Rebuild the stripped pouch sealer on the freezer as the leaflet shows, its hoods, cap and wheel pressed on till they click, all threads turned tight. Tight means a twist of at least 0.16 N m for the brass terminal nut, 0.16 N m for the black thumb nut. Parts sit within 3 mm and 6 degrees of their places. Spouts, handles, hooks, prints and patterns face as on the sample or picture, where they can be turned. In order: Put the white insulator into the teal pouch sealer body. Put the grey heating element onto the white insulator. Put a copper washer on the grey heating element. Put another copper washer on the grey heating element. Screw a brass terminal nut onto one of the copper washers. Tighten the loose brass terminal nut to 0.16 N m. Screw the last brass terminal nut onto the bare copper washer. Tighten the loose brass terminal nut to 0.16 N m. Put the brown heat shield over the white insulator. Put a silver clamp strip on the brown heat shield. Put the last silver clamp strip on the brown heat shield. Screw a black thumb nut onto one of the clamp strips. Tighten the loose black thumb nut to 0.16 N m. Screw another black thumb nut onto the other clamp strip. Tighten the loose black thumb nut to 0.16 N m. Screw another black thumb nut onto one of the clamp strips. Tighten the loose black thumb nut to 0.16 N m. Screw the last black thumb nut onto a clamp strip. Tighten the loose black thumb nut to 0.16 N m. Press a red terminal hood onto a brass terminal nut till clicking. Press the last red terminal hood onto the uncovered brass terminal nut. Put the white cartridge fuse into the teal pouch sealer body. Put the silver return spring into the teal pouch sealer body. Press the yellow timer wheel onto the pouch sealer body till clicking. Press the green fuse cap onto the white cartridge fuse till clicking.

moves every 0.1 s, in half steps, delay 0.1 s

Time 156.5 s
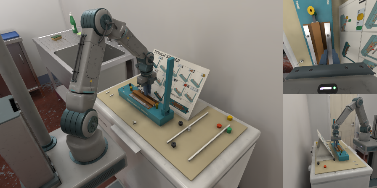C535 R498670488500600500577500563014e455551442

R500510500
R501510498
R501510498
R500510500
R500510500
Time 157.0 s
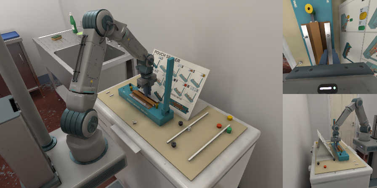C535 R498673488500600500577500564014e456552443

hold
hold
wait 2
R500498500498500499510
R500498500498500499507
hold
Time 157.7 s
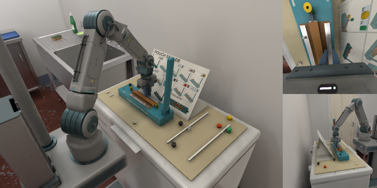C535 R498673488501600499577500564024e455552444

hold
hold
hold
hold
hold
R500482500
